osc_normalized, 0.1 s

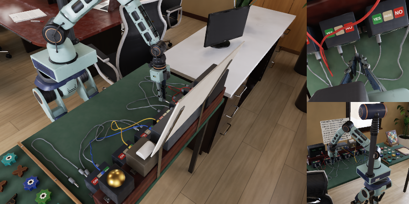R 523 234 49, 17 -1 -99, -2 -100 1, 13. Base. Camera 1016 -535 833, -43 60 -67, 79 61 3

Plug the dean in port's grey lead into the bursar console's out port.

[0.032, 0.001, 0.002, 0.000, 0.000, 0.000, 1.00, 0.000, 0.000, 0.000]
